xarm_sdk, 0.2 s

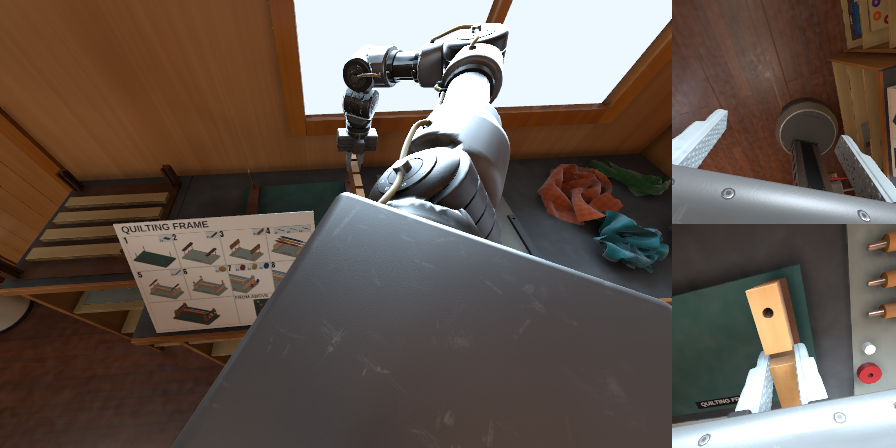R 315 -674 154, 2 4 -100, -86 -51 -4, 22. L 539 333 417, 0 0 -100, 0 -100 0, 110. Base. Head -64 53. Camera 83 -67 702, 26 -55 -80, -90 -44 0
right.set_servo_cartesian([314.5, -673.5, 154.2, -177.8, 1.2, -58.9])
right.set_gripper_position(168)
left.set_servo_cartesian([538.5, 332.6, 417.1, 180.0, 0.0, 0.0])
left.set_gripper_position(850)
base.move(0.0, 0.0, 0.0)
head.move(-64.2, 52.7)

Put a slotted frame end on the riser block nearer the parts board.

right.set_servo_cartesian([314.6, -671.7, 146.5, -179.4, 0.1, -59.0])
right.set_gripper_position(1)
left.set_servo_cartesian([538.2, 332.2, 417.4, 180.0, 0.0, 0.0])
